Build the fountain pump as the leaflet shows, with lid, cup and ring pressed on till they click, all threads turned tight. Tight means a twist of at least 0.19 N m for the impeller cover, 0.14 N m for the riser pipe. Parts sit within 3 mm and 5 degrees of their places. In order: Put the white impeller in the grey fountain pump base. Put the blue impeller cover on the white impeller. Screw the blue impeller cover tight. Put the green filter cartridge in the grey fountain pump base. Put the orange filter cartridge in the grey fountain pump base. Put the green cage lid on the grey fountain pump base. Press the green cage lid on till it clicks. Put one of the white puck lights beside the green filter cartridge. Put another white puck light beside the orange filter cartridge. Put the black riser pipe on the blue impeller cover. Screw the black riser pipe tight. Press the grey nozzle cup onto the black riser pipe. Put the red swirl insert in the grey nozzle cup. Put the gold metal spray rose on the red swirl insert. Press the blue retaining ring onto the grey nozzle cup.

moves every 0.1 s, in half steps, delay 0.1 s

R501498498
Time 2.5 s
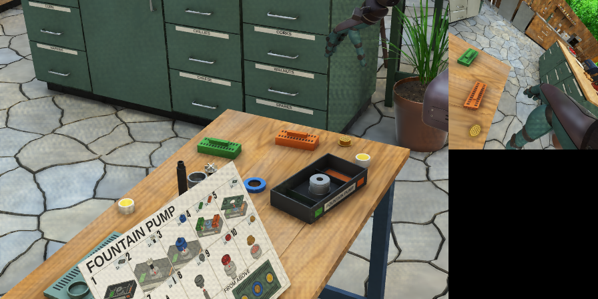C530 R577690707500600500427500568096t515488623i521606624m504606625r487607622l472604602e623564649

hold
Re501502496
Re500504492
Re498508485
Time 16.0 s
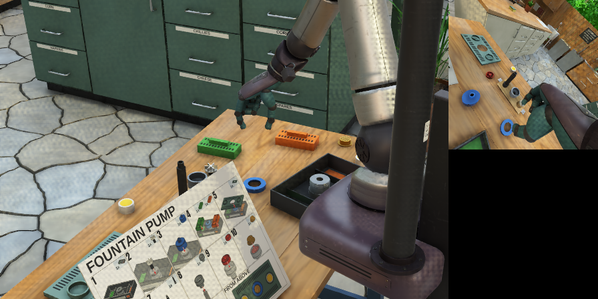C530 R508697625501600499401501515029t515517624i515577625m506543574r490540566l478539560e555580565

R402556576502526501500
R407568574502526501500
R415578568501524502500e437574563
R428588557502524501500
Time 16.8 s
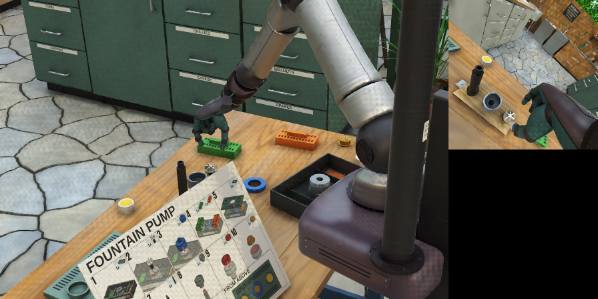C530 R482721645501600499408501539029t515517624i515577625m506543574r490540566l478539560e536602586

hold
hold
hold
hold
hold
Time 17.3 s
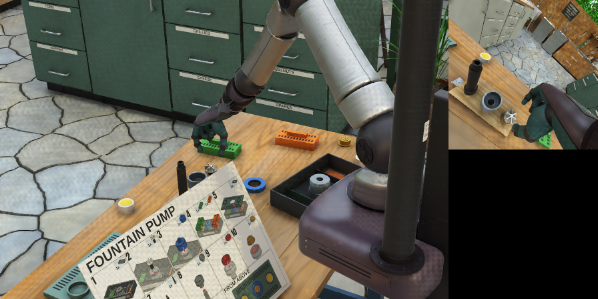C530 R481725645500600500408501540029t515517624i515577625m506543574r490540566l478539560e536605588

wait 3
R500510500502506501500
R500524500502514501500
R501544498500518500500
R501556498499516502500
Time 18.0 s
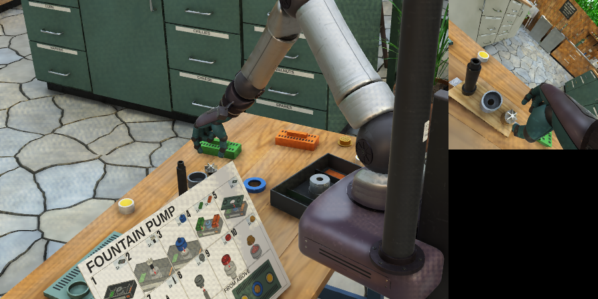C530 R481727645500600500410500545029t515517624i515577625m506543574r490540566l478539560e536606589

R501556498500510500500
R502544501e514536531
R502526501500502500500e506522516
Re502512509
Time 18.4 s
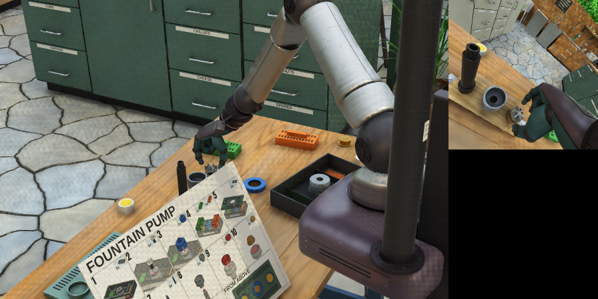C530 R481736645500600500413500549029t515517624i515577625m506543574r490540566l478539560e539612595

hold
R501500498
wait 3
Rt500506500i500495500
hold
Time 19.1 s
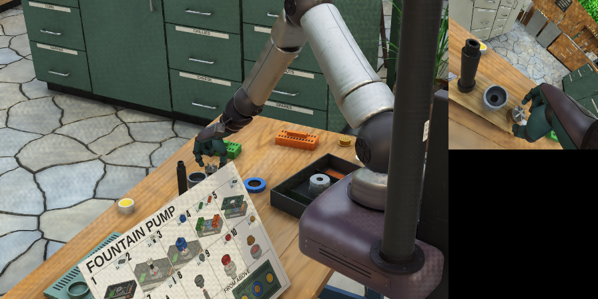C530 R481737645500600500413500550029t515517624i515577625m506543574r490540566l478539560e539613596

Ri500495500
Rt500504500i500495500
Rt500504500i500495500
Rt500504500i500495500
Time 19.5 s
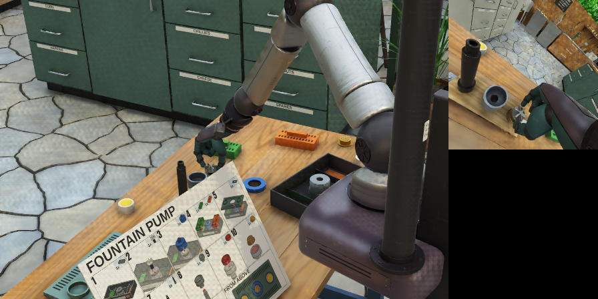C530 R481737645500600500413500550020t515522624i516571626m506543574r490540566l478539560e539613596

Rt499504500i499495500
Rt500505500i500495500
Rt501508498i501491498m500500499r500500499l501500499
Rt502518495i503482494m500500497r500500497l501500497
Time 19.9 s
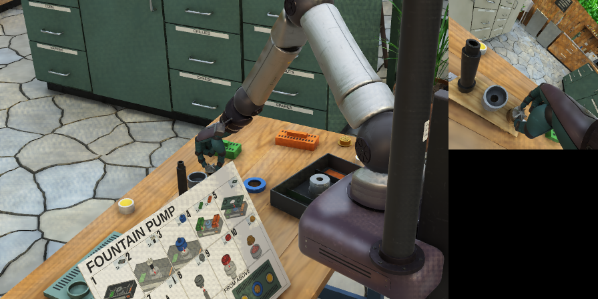C530 R481737645500600500413500550015t515526625i515567626m506543574r490540566l478539560e539613596

Rt503525491i504475490
Rm500500497r500500497
R501490498t502527491i503475491m500500497r500500497l500500498
R501476498t502526491m500500497r500500497l501500498
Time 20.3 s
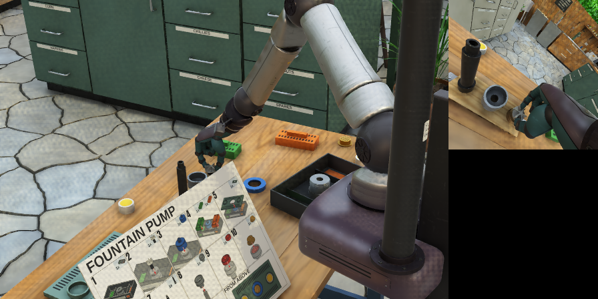C530 R481737645500600500413500550013t516527624i516565625m506544571r490540563l479539557e539613596

R501460498m500500497r500500497l501501498
R502452499m500500497r500500497l500501498
R502448499
R502448499i505474490m500500497r500501497l500500498
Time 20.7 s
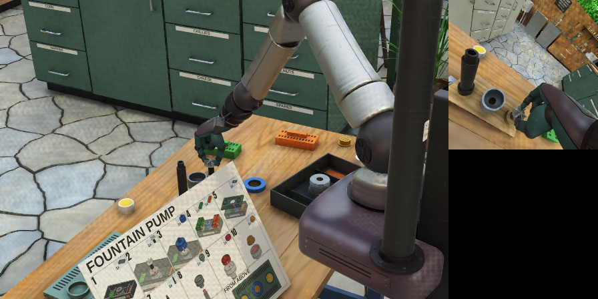C530 R481732645500600500413500550012t515527624i515566625m506544567r491540560l479540554e538609593

R501458498
R502474499m500500497l500501498
R502488499
Rm500501498r499501499
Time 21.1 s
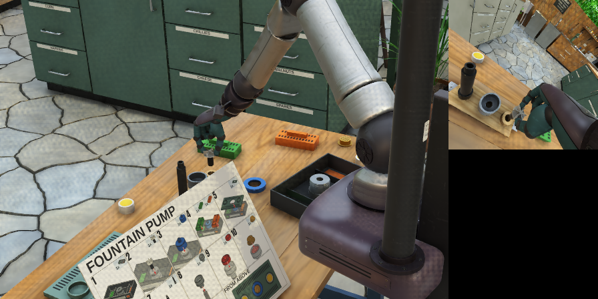C530 R481725645500600500413500550012t514528624i518566626m507544564r491541557l479541552e536604588

hold
Rt505525492r499502499
Rr500499504l501499503
hold
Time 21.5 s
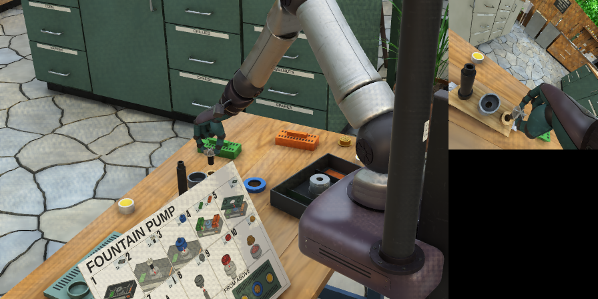C530 R481725645500600500413500550012t513528624i519566626m507545562r490542556l478542551e536604588

Rl501499503
Rr500498502l501499502
Rl501498502
Rr500498501
Rr500498502l502499502
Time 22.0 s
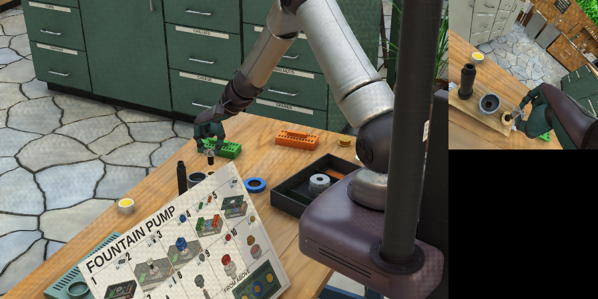C530 R481725645500600500413500550013t514528624i519566626m507545562r490538562l479538556e536604588

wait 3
R514486494e505488491
R532472490502498501500e516474486
R563462482502494501500
R590460473501492502500
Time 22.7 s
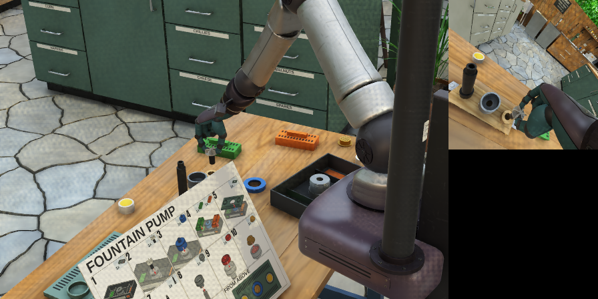C530 R483723645500600500413500549013t514528624i519566626m507545562r490537563l480538557e537602587

R613468467499492502500
R625476462499492502500
R631486462500490500500
R631492462500490500500e569472484
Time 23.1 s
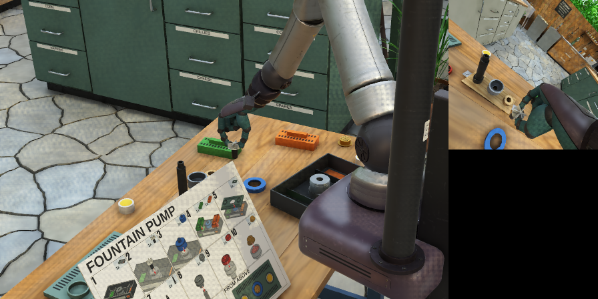C530 R500717640499600501411499546013t514528624i519566626m507545562r490537563l480538557e550595585

R631498462500490500500
R632502460499490502500
R632508460499490502500
R631512462499490502500
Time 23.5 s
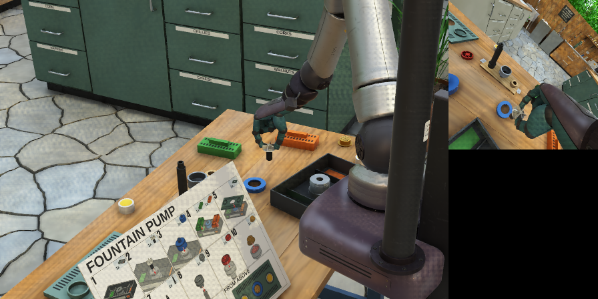C530 R522717634499600501408498540013t514528624i519566626m507545562r490537563l480538557e563590582

R624520464500492500500
R614526465498492499500
R587530472
R559530481
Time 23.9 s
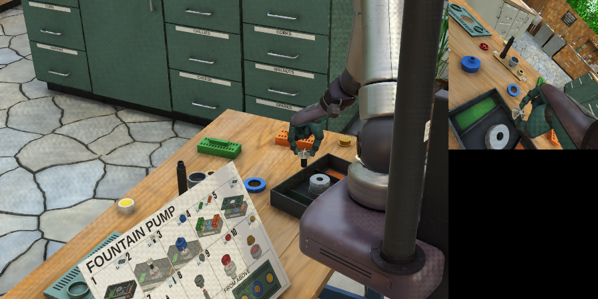C530 R543720629498600501407498535013t514528624i519566626m507545562r490537563l480538557e573590583

R530520490500498500500
R514510496
hold
hold
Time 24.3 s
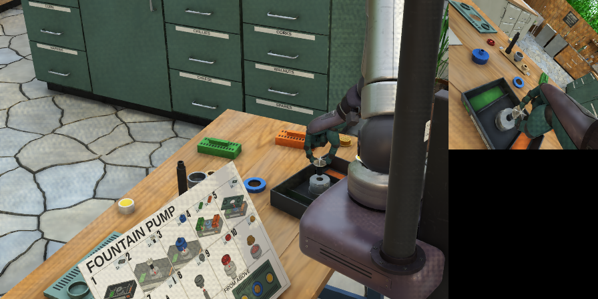C530 R551724627498600501406498534013t514528624i519566626m507545562r490537563l480538557e577593585

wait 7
R501498496
hold
hold
hold
R501512498
R499522496
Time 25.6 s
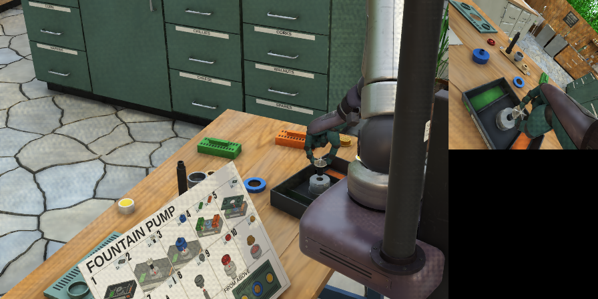C530 R551724626498600501406498534013t514528624i519566626m507545562r490537563l480538557e577592585

R501528496e503520519
R501522498e501516517
Re499510510
R501504498
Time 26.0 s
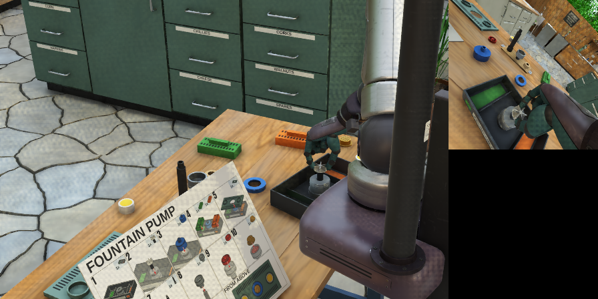C530 R551728626498600501406498534013t514528624i519566626m507545562r490537563l480538557e578595588

hold
hold
hold
hold
hold
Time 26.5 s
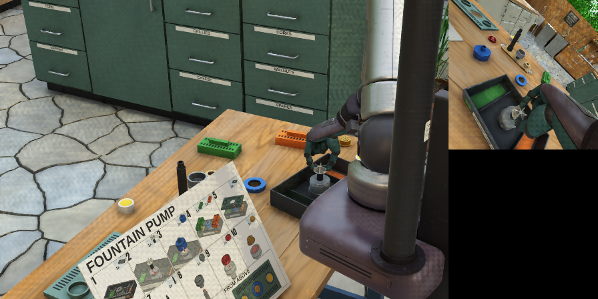C530 R551729626498600501406498534013t514528624i519566626m507545562r490537563l480538557e578596588

R501510498
R501520498
R501528498
R501528498
R501524498
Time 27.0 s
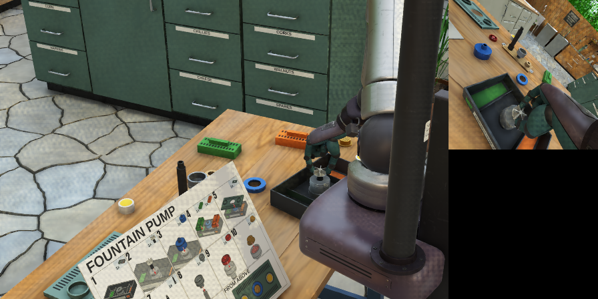C530 R551731626498600500406498534013t514528624i519566626m507545562r490537563l480538557e579598590

R501518498
R501510498
hold
hold
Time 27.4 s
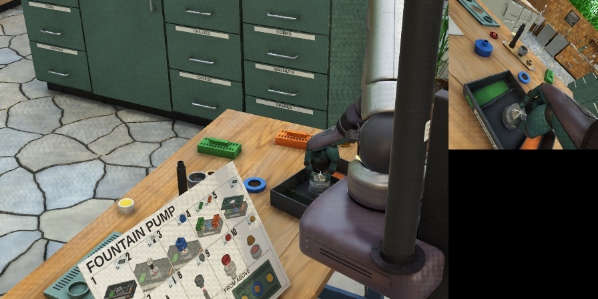C530 R551735626498600501406498534013t514528624i519566626m507545562r490537563l480538557e580601592

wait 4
Rt502513497i500486496r500499500l500499501
Rt500501500i500499500r500500499l500500501
Rt500498500i500502500r500500499l500501500
Rt500496500i501504500r500501500l500501499
Rt501489500i500510500m500499503r500501501l500501500
Rt501488500i498512500m500499507l500500501
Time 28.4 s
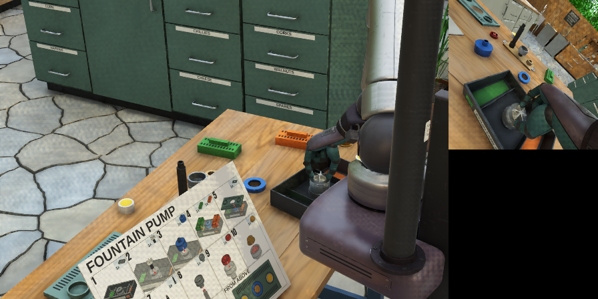C530 R551735626498600501406498534017t514525624i519568626m507545562r491537563l479538557e580601592

Rt501493500i497512499m500498507r500502502
Ri497503499m500499507l500500501
Rt500501500i498498500m500500505l500500501
Ri499497500m500501504r499501501
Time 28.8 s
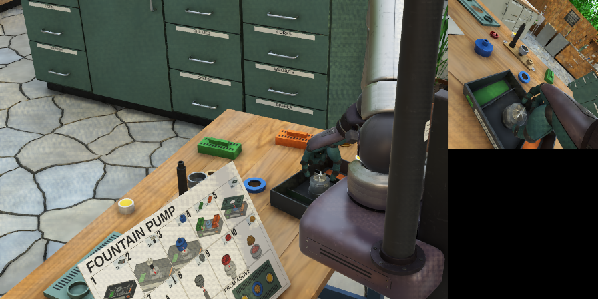C530 R551735626498600501406498534031t515515624i516580625m507543570r491539565l479538558e580601592

R501494498
R501484498
R499468498
R499452498
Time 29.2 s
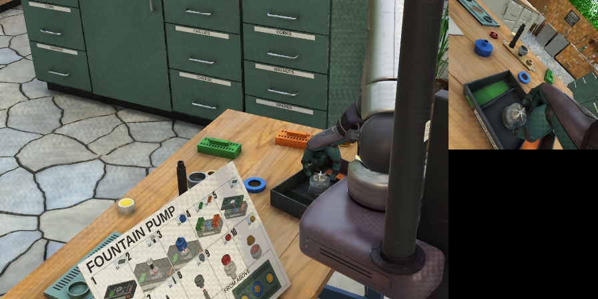C530 R551734626498600501406498534030t515516624i515577625m506544574r490540566l479539559e580600592

R501446498
R501450498
R501464498
R501480498
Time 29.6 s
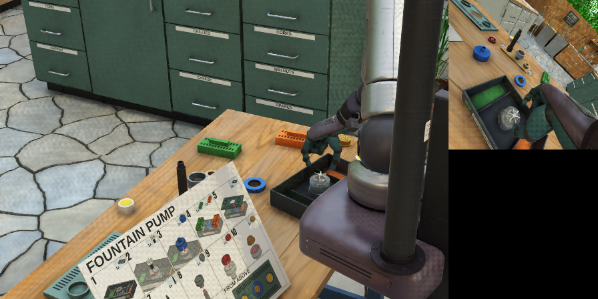C530 R551726626498600501406498534030t515516624i515577625m506544574r490540566l479539559e578594587

hold
hold
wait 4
Ri500502500m500500501
Rt500494501i501509502m499501512
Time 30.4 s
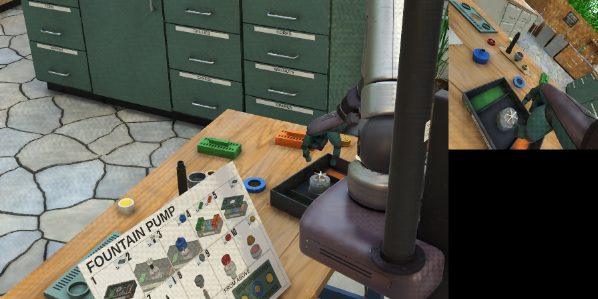C530 R551724626498600501406498534030t515516624i515577625m506544574r490540566l479539559e577593585

Rt500484501i504517501m498514534
Rt500476499i505524499m499544547
Rt500478498i506518498m501558538
Ri505511498m502548517
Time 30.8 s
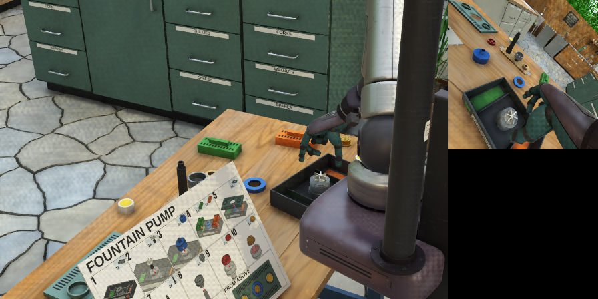C530 R551724626498600501406498534072t515497625i519599626m505568618r490540566l479539559e577593585

Rm501526502
hold
hold
Rm500501500
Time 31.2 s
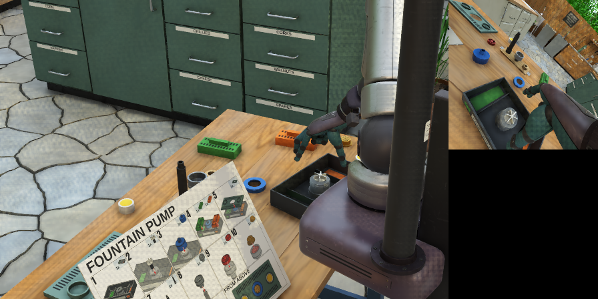C530 R551724626498600501406498534096t515488623i523605624m506606625r490540566l479539559e577593585

R492498492502496501500t500515501i500488501m500488500
R476498481502490501500
R451498466500480500500t500510501i500488500m500489500
R425498450500468500500t500504500i500497500m500495500
R402498435501458498500t500503500i500501500m500499500
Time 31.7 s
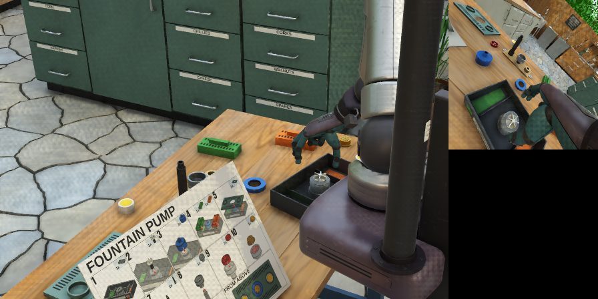C530 R548724624498600501404498529077t515502624i523593626m506595625r490540566l479539559e576592585

R390498426501452498500t501510500i500499500m500497500r500500499l500501499e443492495
R385498422501450498500t500501500r500501500l500501500
R385500420498450499500t500507500i500496500m500495500r500500499
R385502420498450499500t500495500i500499500m500499500r500500501
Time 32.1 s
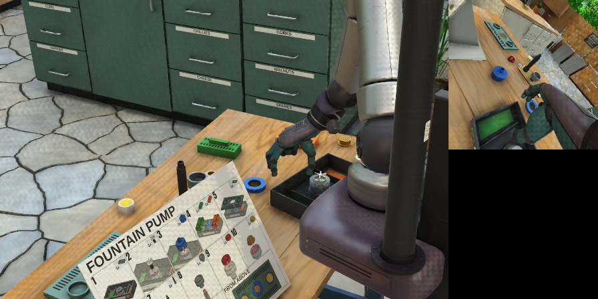C530 R530724612499600501400499503068t515508625i523591626m506591625r490540565l479539559e568591584

R385506420500450500500t500496500
R389512423500450500500
R394520427501452498500e424522506
R411526438501462498500e431526510
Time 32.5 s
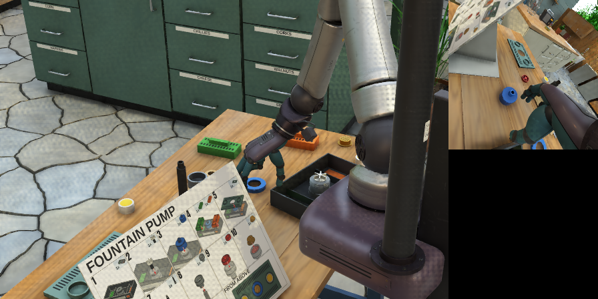C530 R511725599499600500403499474071t515504625i523590626m506590625r490540566l479539559e557592584

R438530456500474500500e448530515
R464526473
R485518487
hold
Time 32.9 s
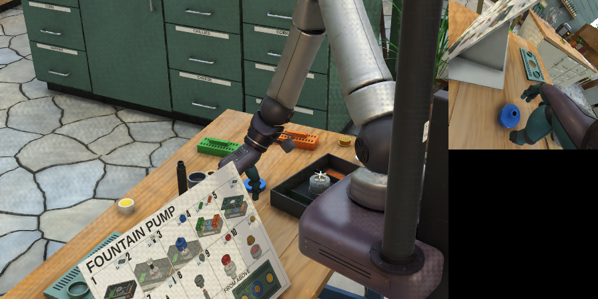C530 R498730590500600500410500457072t515504625i523590626m506590625r490540566l479540559e547597586

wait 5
R502498499
hold
hold
hold
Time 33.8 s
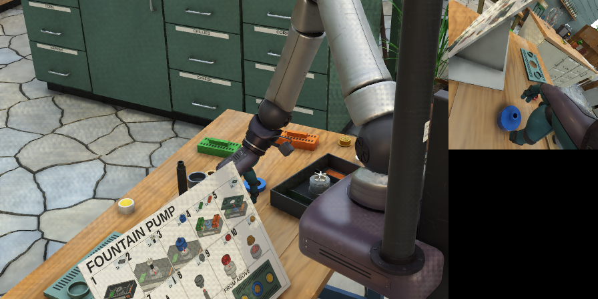C530 R498731590500600500410500457072t515504625i523590626m506590625r490540566l479539559e547597587

R502514501
R502532501
R502552499
R502560499
R502554499
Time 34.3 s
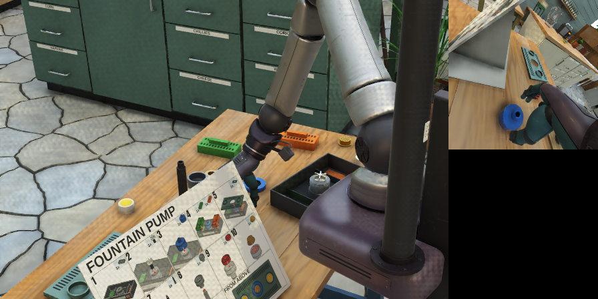C530 R498735590500600500410500457072t515504625i523590626m506590625r490540566l479539559e547601590

R502542499
R502524499
hold
hold
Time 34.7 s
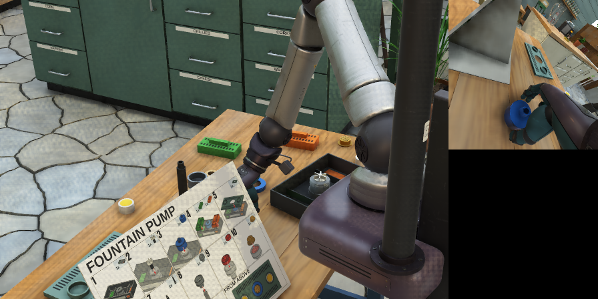C530 R498743590500600500410500457072t515504625i523590626m506590625r490540566l479539559e548608596

hold
hold
Rt500504500i500496500m500495500
hold
Rt500504500i500496500m500495500
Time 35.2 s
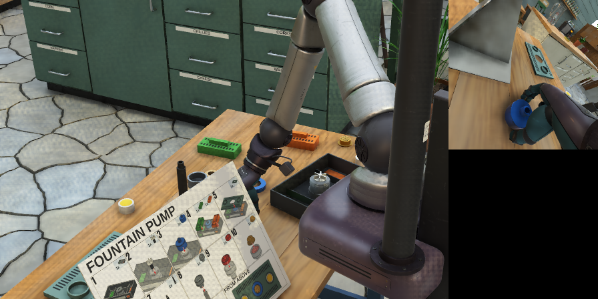C530 R498744590500600500410500457068t515505625i523588626m506588625r490540566l479539559e548609596

Rt500504500i500496500m500495500
Rt500504500i500496500m500495500
Rt500504500i500496500m500495500
Rt500504500i500495500m501495500
